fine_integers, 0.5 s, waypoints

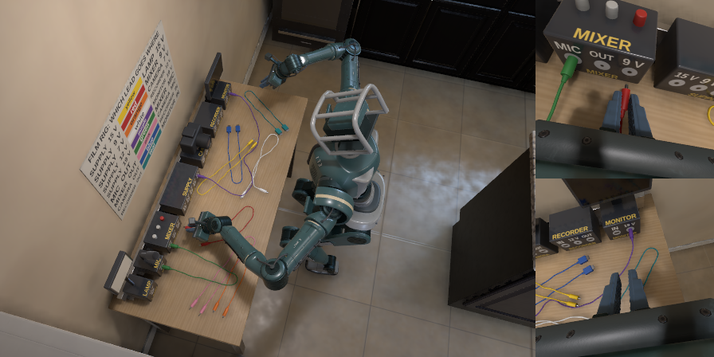R 442 -331 981, 61 0 -79, -1 -100 0, 12. L 568 355 830, 71 -1 -70, 0 -100 1, 12. Base. Camera 138 848 2429, 10 -44 -89, -97 -25 2
44207,-33082,98135,-29736,143,-10118,1246,56783,35475,82991,28911,-5,12126,1153,0,0,0

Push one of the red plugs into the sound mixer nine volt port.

44224,-33087,98121,-29736,144,-10114,1246,59041,35402,82922,28911,-13,12119,0,-20,23,0
